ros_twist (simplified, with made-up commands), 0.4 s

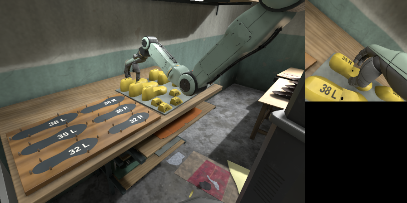R 712 258 66, 0 0 -100, 87 50 0, 58, tips 20 18 149, 31 95 150, 8 94 150, -13 48 80. Base. Camera -256 448 444, 83 -28 -48, -31 -95 2

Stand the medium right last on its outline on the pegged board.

twist: {linear: {x: 0.000, y: 0.000, z: -0.059}, angular: {x: 0.00, y: 0.00, z: 0.00}}
gripper: {position: 0.058}
thumb: {thumb_x: 0.000, thumb_y: 0.000, thumb_z: 0.000}
index: {index_x: 0.000, index_y: 0.000, index_z: 0.000}
middle: {middle_x: 0.000, middle_y: 0.000, middle_z: 0.000}
ring: {ring_x: 0.000, ring_y: 0.000, ring_z: 0.000}
cmd_vel: {linear: {x: 0.000, y: 0.000}, angular: {z: 0.000}}
